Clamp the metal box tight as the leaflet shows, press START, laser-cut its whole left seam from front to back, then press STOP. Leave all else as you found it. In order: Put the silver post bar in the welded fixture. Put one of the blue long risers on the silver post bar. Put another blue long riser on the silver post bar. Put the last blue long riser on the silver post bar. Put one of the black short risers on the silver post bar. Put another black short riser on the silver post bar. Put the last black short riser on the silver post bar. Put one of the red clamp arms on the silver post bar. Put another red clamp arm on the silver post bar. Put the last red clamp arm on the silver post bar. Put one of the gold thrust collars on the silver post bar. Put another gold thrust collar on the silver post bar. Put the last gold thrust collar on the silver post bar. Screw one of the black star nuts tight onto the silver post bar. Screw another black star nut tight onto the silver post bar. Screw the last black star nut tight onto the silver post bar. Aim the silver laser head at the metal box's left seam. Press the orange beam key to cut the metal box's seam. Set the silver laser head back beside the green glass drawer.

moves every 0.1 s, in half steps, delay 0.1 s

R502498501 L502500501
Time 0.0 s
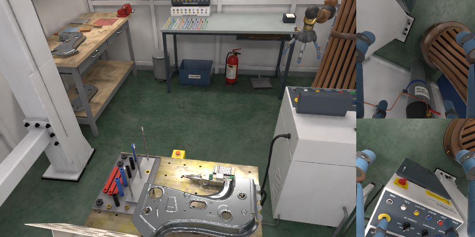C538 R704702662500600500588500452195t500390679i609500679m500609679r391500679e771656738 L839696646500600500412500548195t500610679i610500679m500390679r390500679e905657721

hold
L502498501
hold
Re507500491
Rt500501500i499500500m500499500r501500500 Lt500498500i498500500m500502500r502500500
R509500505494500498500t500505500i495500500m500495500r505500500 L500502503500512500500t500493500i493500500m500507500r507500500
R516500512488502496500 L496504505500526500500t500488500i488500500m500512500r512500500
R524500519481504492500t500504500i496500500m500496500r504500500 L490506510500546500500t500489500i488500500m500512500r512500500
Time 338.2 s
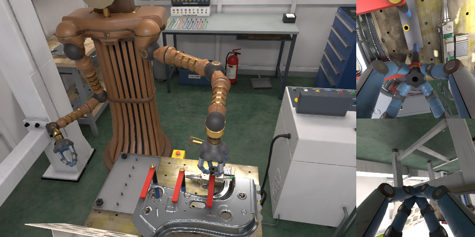C538 R306813537550558435574433497006t500486678i511498679m501511679r490499679e336764664 L525734444500600500482500598034t500527678i528498679m499473678r474499678e537663548

L495496503500594500500e497496495
L495496503500594500500
L495496503501596498500e495496493
L496496505501596498500
L496496505500594500500
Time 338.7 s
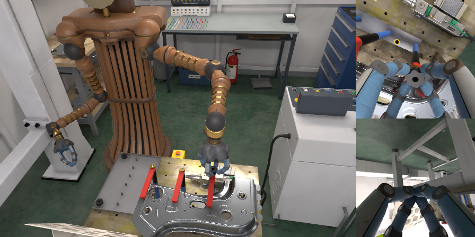C538 R306813537549558435574433497006t500486678i511498679m501511679r490499679e336764664 L524734443500600500567500574034t500527678i527498678m498473678r473500679e537662548

L496496505500594500500e498498499
L496496505500596500500
L496496505500596500500m503516492r518498491
L496496505500594500500e496498492
L498496503501594498500
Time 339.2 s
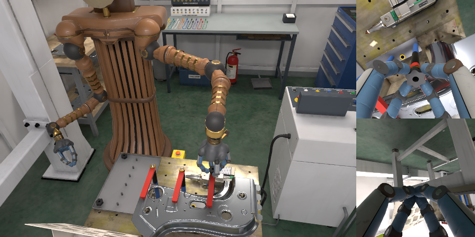C538 R306813537550558435574433497006t500486678i511498679m501511679r490499679e336764664 L524734443500600499600500492034t500527679i527499678m499474678r474500679e537662548

L498496503500594500500e497496495
L498496506500594500500
L498496506500596500500
L499496504500596500500e498498499
L499496504500592500500
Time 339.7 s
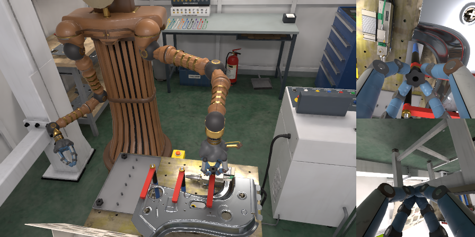C538 R306813537549558435574433497006t500486678i511498679m501511679r490499679e336765664 L524734443500600500555500416034t500528679i528499679m500474678r474500678e537661548

L499496504501580498500
L499496504500562500500e497500495
Rm499496498 L499496504500534500500
Rr504501498 Lt499488494m500515492r518499491
hold
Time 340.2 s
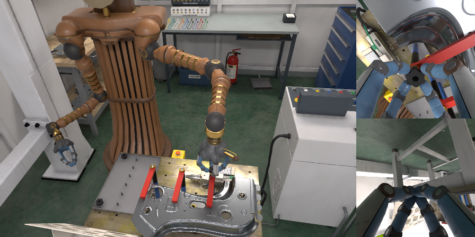C538 R306813537550557435574433497006t500486678i511498679m501511679r490499679e336764664 L524734444500600500502500400034t500527679i528499679m500474678r474499678e537661548

hold
Lt499491496i486500494m500511495r514499494
Lt500497499i495500498m500504499r505500498
Lt500501500i501500500m500499500r499500500
L499496504500494500500t500501500i501500500m500499500r499500500
L499496504500472500500t500502499i502500499m500498499r498500499
L500498503500448500500t500502499i502500499m500498499r498500499e497502495
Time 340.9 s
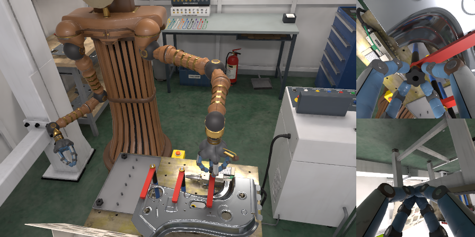C538 R306813537550558435574433497006t500486678i511498679m501511679r489499679e336764664 L524734444500600500511500401039t500530679i530500679m500472678r472500679e537661548

L499498502500426500500i502500500m500497500r497500500
L499496502500414500500t500502500r498500500e497498495
L498496503500410500500t500501500
L498496503500408500500r498500500
L498498503500408500500m500499500e497502495
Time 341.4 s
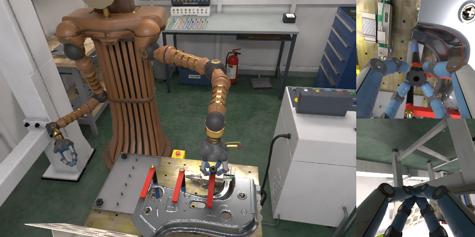C538 R306813537550558435574433497006t500486678i511498679m501511679r489499679e336765664 L524734444500600500579500438043t500532679i532500679m500470678r469500678e537662548

L499498502500408500500
L499496502500408500500
L499498502500408500500m500499500e497502498
L499496502500408500500
L499496502500408500500m500499501e497500498
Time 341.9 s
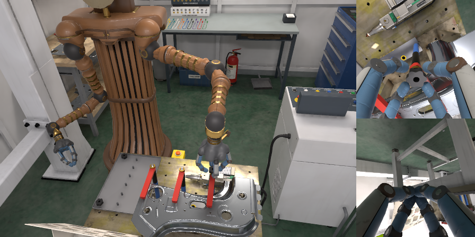C538 R306813537550558435574433497006t500486678i511498679m501511679r489499679e336764664 L524734444500600500597500522044t500532679i532500679m500468678r468500679e537662548

L498498503500408500500
L499496502500408500500e497502498
L499498502500408500500
L499496502500408500500e497502498
L498498503500408500500
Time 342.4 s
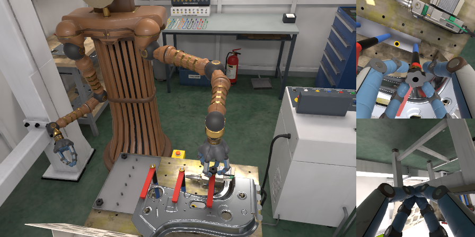C538 R306813537550558435574433497006t500486678i511498679m501511679r489499679e336764664 L524734444500600500544500590045t500532679i532500679m500468679r468500679e537662548

L498496503500408500500e497502495
L498498503500408500500
L499498502500408500500e497504500
L499498502499408502500
L499496502500408500500e497504500
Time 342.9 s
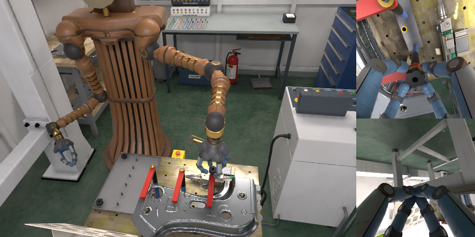C538 R306813537550558435574433497006t500486678i511498679m501511679r489499679e336764664 L524734444500600500458500591045t500532679i532500679m500468679r468500679e537663548

L498498503500408500500
L498496503500408500500e497502495
L498498503500408500500
L499496502498412499500e498504499
L499498502500422500500
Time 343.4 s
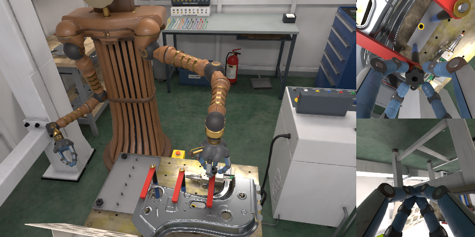C538 R306813537550557435574433497006t500486678i511498679m501511679r489499679e336764664 L524734444500600500403500526045t500532679i532500679m500468679r468500679e537664548

L499496502500438500500
L498496503500466500500e498496499
L498498503498490499500
hold
L499496502500500500500
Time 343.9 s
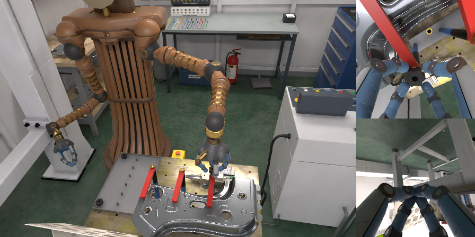C538 R306813537550558435574433497006t500486678i511498679m501511679r489499679e336765664 L524734444501600500400501496045t500532679i532500679m500468679r468500679e537664548

hold
L498498503
L498498503t500499501i498500500m500502500r501500501
Lt500496501i495500500m500506500r504500501
Lt500495500i494500500r505500500
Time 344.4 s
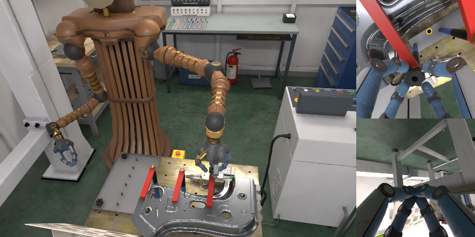C538 R306813537550558435574433497006t500486678i511498679m501511679r489499679e336765664 L524734444500600500400500496043t500531679i531500679m500469679r468500679e537664548

Lt500494500i494500500m500506500r506500500
Lt500494499i500500499m500501499r507500499
Lt500499500
Lt500493496i487500494m501513494r510501495
Lt500486492i475500488m500524488r519501489
L499498502500502500500t500484491i473500487m500526487r522501487
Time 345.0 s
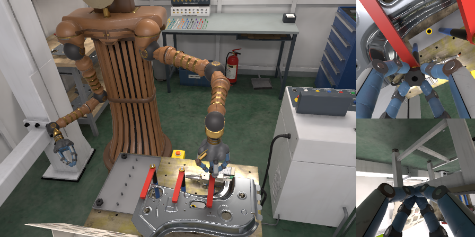C538 R306813537550558435574433497006t500486678i511498679m501511679r489499679e336765664 L524734444500600500400500496034t500527679i528500679m500473679r474500679e537664547

L498496503500520500500r522500488
L498496503500544500500m501524488
L498496503500568500500t500484492i474501487m501525487r523499487
L498496503500584500500t500482490i471501484m502528484r526499484e498494499
L498496503500590500500t500480489i468501482m502531482r529500482
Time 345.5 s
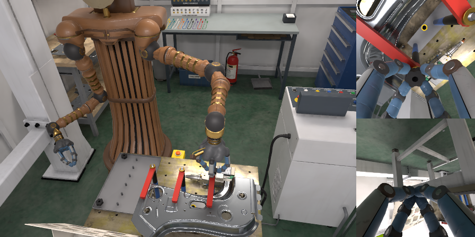C538 R306813537550558435574433497006t500486678i511498679m501511679r489499679e336765664 L524734444500600500410500543034t500526678i527500679m499473679r474500679e537664548

L498496503500590500500t500479488i467501481m501533481r530500481
L498496503500590500500e497498495
L498496503500592500500
L498496503500592500500e496494492
L498496503500592500500
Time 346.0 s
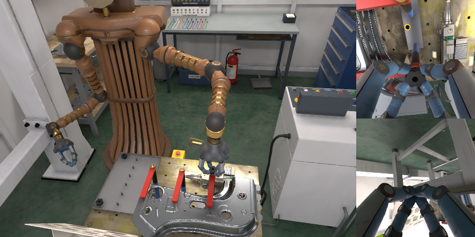C538 R306813537550557435574433497006t500486678i511498679m501511679r489499679e336764663 L524734444500600499475501597033t500526678i527500679m499473679r474500678e537663548

L498496503501592498500
L496496505501592498500e495496491
L495496503500592500500
L496496505500586500500m504533481r531498481e496496492
L498496503500572500500
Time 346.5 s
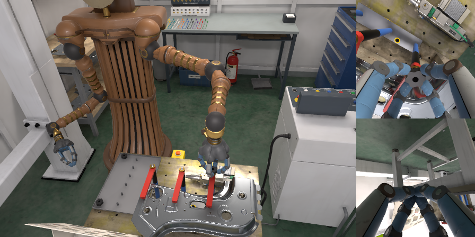C538 R306813537550558435574433497006t500486678i511498679m501511679r489499679e336764663 L524734444500600500558500582033t500526678i526498679m497473679r473501679e537662548

Rm500497498 L498496503500562500500i469503482m506532481
L498496503501556498500
L498496503501552498500i469504482m507532481r532496480e495496493
L498496503500548500500
L498496503500544500500i470506482m509532481r532494480
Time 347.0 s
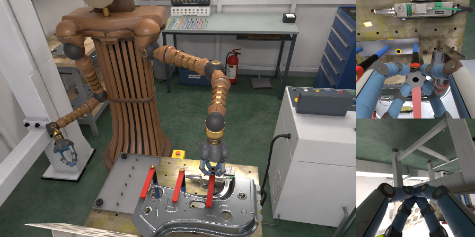C538 R306813537550558435574433497006t500486678i511498679m501511679r490499679e336764663 L524734444500600500590500543033t500526678i526497678m495473679r473503679e537662548

L498496503500540500500
L496496502500532500500i471508483m511532481r533492480e497496495
L496496502500518500500
Li470511483m514532481r533489480
hold
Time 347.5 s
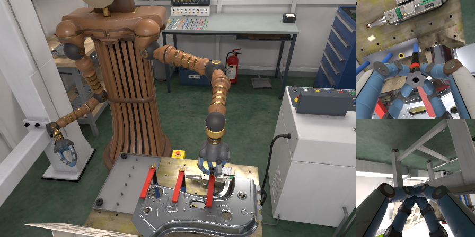C538 R306813537550558435574433497006t500486678i511498679m501511679r490499679e336764664 L524734444500600500597500523033t500526678i526496678m494473679r473503679e537662548

Lt499478488i470511483r533489480
Rm499496498 L498496503500508500500t499478488i470512482m514532481r533488480
L498496503500524500500
L498496503500536500500
L496496502500538500500t499478488i470512482m514532481r533488479
L495496503498532499500t499478488i470514481m515532480r533487479
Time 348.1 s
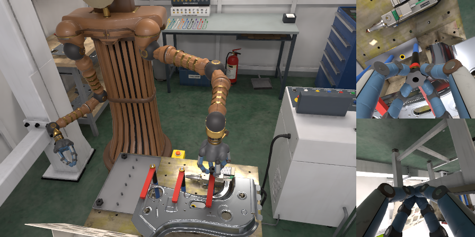C538 R306813537550558435574433497006t500486678i511498679m501511679r490499679e336764663 L524734444499600500600501507033t500526678i526497679m495473679r473503679e537662548

L495496503498520499500
Lt499478487i469516481m517532480r532484479
Lt499478488i469518481m518531481r532482480
Lt499478488
L496496505500506500500t499481490i470511483m510530483r529489482
Lt500492496i488504494m505512494r512493494
Lt500501500i500500501m500499500r499500500
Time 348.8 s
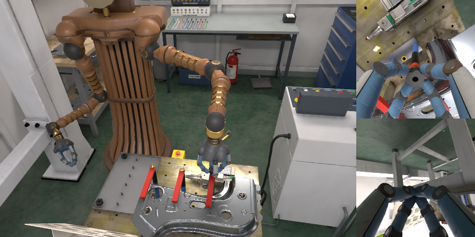C538 R306813537550558435574433497006t500486678i511498679m501511679r490499679e336764664 L524734443500600500600500498033t500526679i527495679m494474678r474505678e537662548

Lt500501500i501501500
L496494505t500501500i502501500m502498500r499499500
L489478507500498500500t500501500i503501500m502498500r499498500e500488500
L479458514500492500500t500504499i506501500m502495500r497497499e505474507
L450458537500478500500t500505499i507503500m503494500r495495499e513480516
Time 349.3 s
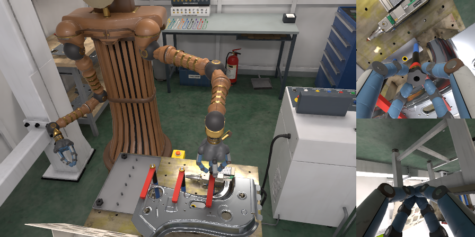C538 R306813537550558435574433497006t500486678i511498679m501511679r490499679e336765664 L523732444500600500600500498042t500533680i529495679m494471679r469506680e538659549

L418476562500462500500i505504500m504495500r495495499e522494533
L402492575500452500500t500502500m504497500r497497500e522504533
L397498579502448501500i501502500e517504526
L394500579503448502500m502499500e512508520
L393498581503448502500e509508515
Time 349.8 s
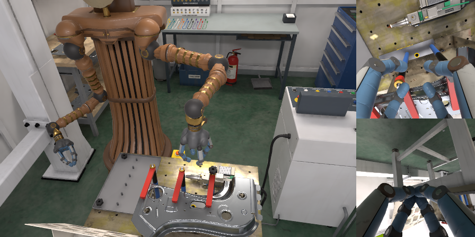C538 R306813537550557435574433497006t500486678i511498679m501511679r490499679e336765664 L500728462501600499593499536050t500535679i535499679m499466679r465501678e544659557

L391498582503448502500e503504505
L391498582503448502500r500499500e500508500
L391498580502448501500e495510491
L391498580500448503500e491506485
L391500580502448504500e483504474
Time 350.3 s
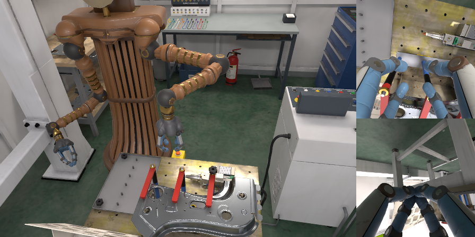C538 R306813537550557435574433497006t500486678i511498679m501511679r490499679e336764663 L470727484501600499565500576050t500535679i535500679m500465679r465500678e543659557

L393498581503448502500
L393498581503448502500
L391496580502450501500
L391498580502450501500e453502440
L390500581502450501500e445502434
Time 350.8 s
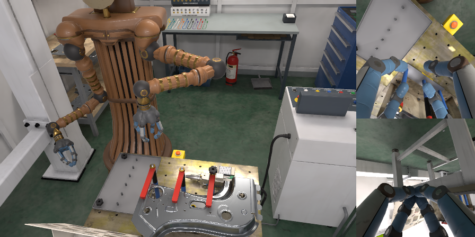C538 R306813537549558435574433497006t500486678i511498679m501511679r490499679e336765664 L441727505501600499522501597050t500535679i535500679m500465679r465500678e535660545

L390500581500450503500e438502430
L391500580500448503500
L395506578503448502500
L400514574503448502500
L407536569502448501500
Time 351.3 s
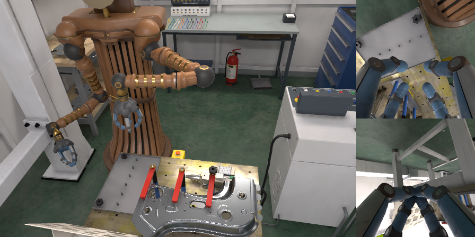C538 R306813537549558435574433497006t500486678i511498679m501511679r490499679e336765664 L412728527501600500474500597050t500535679i535500679m500465679r465500678e513662524

L412562566500450503500
L428588552500466503500e420564462
L449608539500486503500e438570482
L470622525e466574498
L487628513e490578513
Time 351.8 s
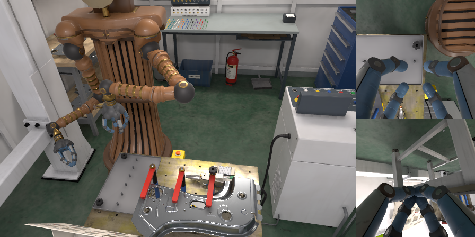C538 R306813537550557435574433497006t500486678i511498679m501511679r490499679e336764664 L393751541501600500446500584050t500535679i535500679m500465679r465500678e493678515

L498630503e499574520
L500630500e503570522
L500618500e498562522
L502598501e498550519
L502572501
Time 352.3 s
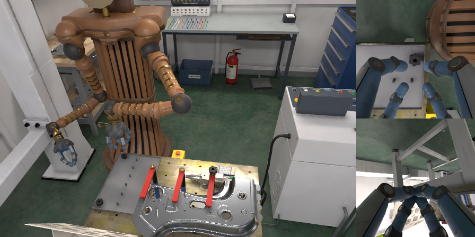C538 R306813537550558435574433497006t500486678i511498679m501511679r490499679e336764664 L392785542500600501446500584050t500535679i535500679m500465679r465500678e491696520

L503546500
L503524500
hold
hold
hold
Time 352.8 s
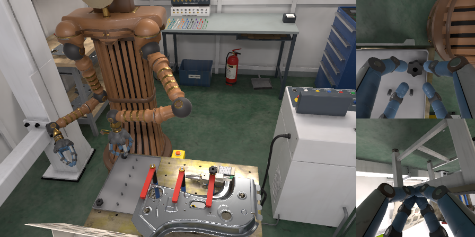C538 R306813537550557435574433497006t500486678i511498679m501511679r490499679e336764664 L393794541499600500446500584050t500535679i535500679m500465679r465500678e492699521

hold
hold
L500500500
L501502498
hold
hold
L500498503
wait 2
L500512503
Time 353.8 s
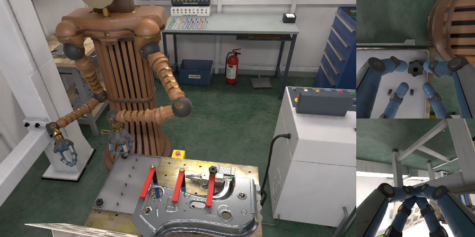C538 R306813537550557435574433497006t500486678i511498679m501511679r490499679e336764664 L393794541499600500446500584050t500535679i535500679m500465679r465500678e492700522

L500526503500500497500
L500530503e490512500
L502528501e494508501
L502524501
L500522500
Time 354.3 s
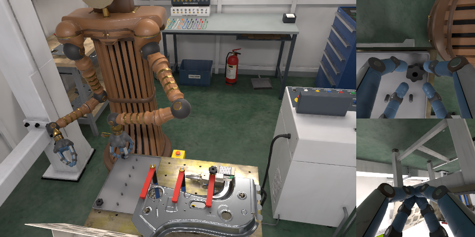C538 R306813537550557435574433497006t500486678i511498679m501511679r490499679e336764664 L393801541501600500446500584050t500535679i535500679m500465679r465500678e490703522

L499514502
hold
hold
Lt500499500i497500499m500502500r501500500
Lt500496500i494500499m500505500r504500500
Li495500500
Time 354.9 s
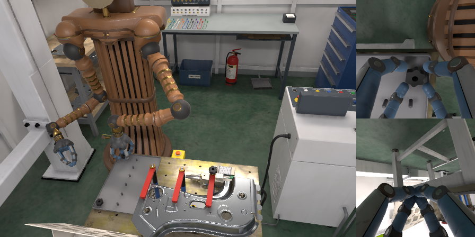C538 R306813537550557435574433497006t500486678i511498679m501511679r490499679e336764664 L393804541500600500446500584047t500533678i533500679m500467679r466500678e490704523

Lt500496500i496500500m500505500r504500500
Lt500496500i496500500m500505500r504500500
Lt500496500i495500500m500501500r504500500
Lt500496500m500499500r504500500
Lt500499500i498500499m500503499r501500500
Lt500496498i492501496m500511496r507501497
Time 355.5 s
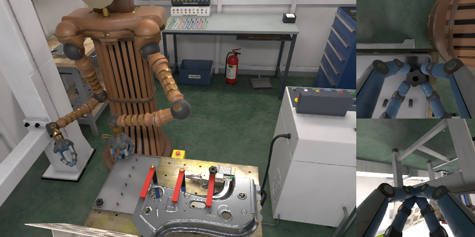C538 R306813537550557435574433497006t500486678i511498679m501511679r490499679e336764664 L393804541501600500446500584038t500528679i528499680m500470679r471499679e490704523

L502496501t500491495i485501492m500517493r514501493
L502482501t500488494i482501491m500518491r518500491
L501462498m501516492
L500434500t500491495i486500493m501513493r514499493e508464486
L500410500t500492497i489500495m501510496r511499495e506452482
